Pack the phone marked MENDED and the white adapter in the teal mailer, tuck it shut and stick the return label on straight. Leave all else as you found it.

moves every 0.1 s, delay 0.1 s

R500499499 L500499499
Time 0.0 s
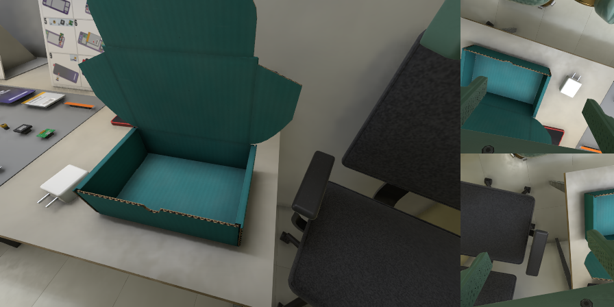C546 R539504266500600500401500513110e601484254 L462503270500600499401500513110e400485269

R500498499 L500498499
R500496498e500494496 L500496498e499495497
R500492498e500489492 L500492498e499491494
R499488497501500500500e500485489 L500488497501500500500e499487492
R499485498e499482489 L500485498e499484490
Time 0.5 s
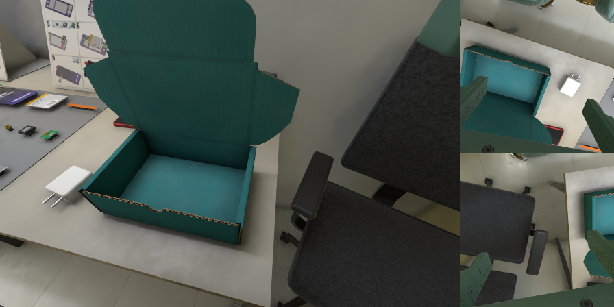C546 R539504267500600500401500513110e601483253 L462503271500600499401500513110e400484268

R500481499e499479488 L500481498e498480489
R500478498e498476487 L499478498e499477488
R500476498e497474485 L500476498e499475486
R500474499e496473485 L500475499e500474485
R500476499501500500500e496475487 L500476499e500475487
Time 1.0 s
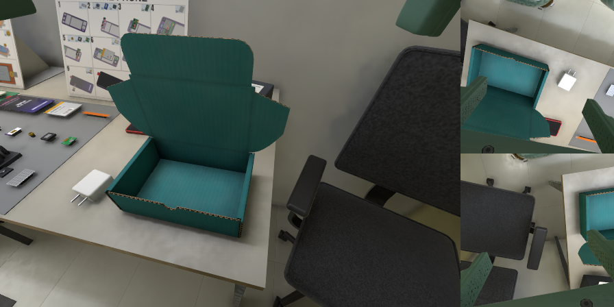C546 R540503273500600500401500513110e600481252 L463502277500600499401500513110e401483267

R499477499e497476488 L500477499501500500500e500477489
R500479499e497477489 L500478500e500478490
R500479499e497478490 L500479500e500478490
R500480499e497479491 L500480499e500479491
R500481500e497479492 L500481499e500480492
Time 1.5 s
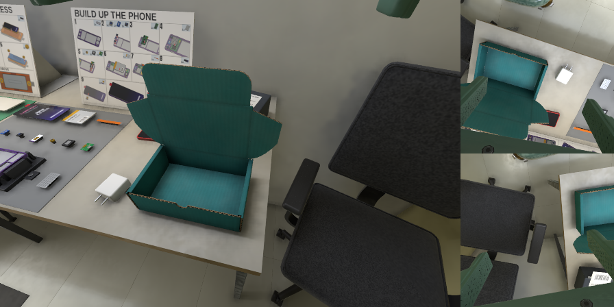C546 R540503279500600500401500513110e599480253 L464502283500600500401500513110e402482269

R500480500e497478491 L500480499e500479492
R500479499e497478491 L500479499e500478491
R500479499e496478491 L500478499e501477491
R500479499e496478492 L500479500e501478491
R500479500e496478492 L500480500e501478492
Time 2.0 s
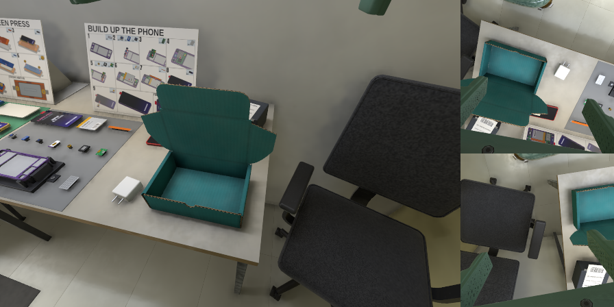C546 R541504286500600500401500513110e598480254 L465503289500600500401500513110e404482270

R500480499e497478493 L500480499e500478492
R500478499e496477492 L500478499e501475490
R500478500e496477492 L500478499e501475489
R500480500e496478493 L500478498e500476489
R500479500e496477493 L499475495502500499500e500474486
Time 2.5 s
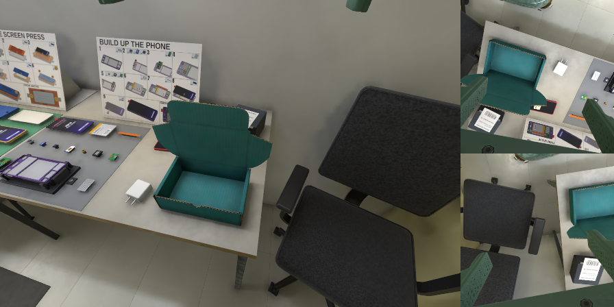C546 R542505292500600500401500513110e597480256 L466504295500600500401500513110e405481271

R500478499e496477493 L499473491e498475486
R499477499e495477493 L498471488503500500500e498474484
R500479500e496477494 L498473489503500500500e498476488
R500479500e496478494 L498473489503500500500e498476488
R500480500e496478494 L499474490e498477489
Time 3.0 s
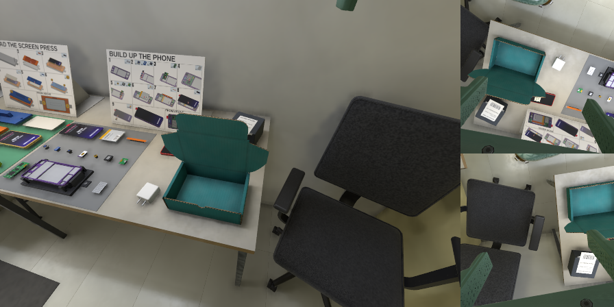C546 R543505298500600500401500513110e596479258 L465501296500600505401500513110e405479270

R500479500e496477494 L499473489502500499500e499476489
R500478500e496478494 L499473489502500499500e498477489
R500478500500500500500e496478495 L498473490502500500500e499476487
R500478500e496477495 L498472491502500500500e499474486
R500478500e496476494 L499471490503500500500e499474488
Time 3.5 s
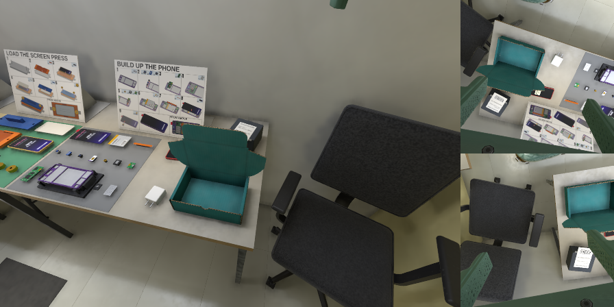C546 R543506303500600500401500513110e594479260 L465498296501600508401500513110e405478268

R500478499e495476494 L499472490e499476490
R500477499e495476493 L499473491502500500500e499476491
R500476499e496475493 L499473492502500499500e498477492
R500475496501500500500e497476492 L499474491502500500500e498478492
R499474493e498476491 L499475491502500500500e499477490
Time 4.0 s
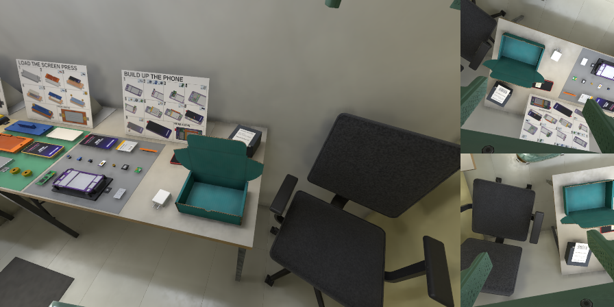C546 R544506307500600501401500513110e593478261 L465496295502599513401500513110e405477267

R499475493502500500500e499477492 L499476492e499478492
R499478494e500479494 L499479494501500500500e498480495
R499483496e502482496 L499484496e497483498
R500488497501500500500e501487497 L499488497e498488498
R500492498e500492498 L500492498e499493498
